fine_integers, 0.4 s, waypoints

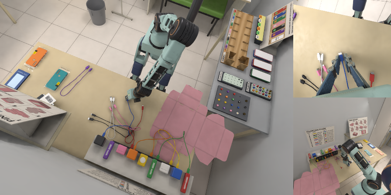R 420 -62 33, -8 -35 -93, -57 79 -25, 17. Base. Camera 819 102 1105, -38 -4 -92, -34 93 10
41972,-6175,3312,8517,-28002,4721,1746,0,0,0

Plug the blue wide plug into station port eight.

42047,-6275,3217,8520,-28004,4726,1747,-6,-8,2
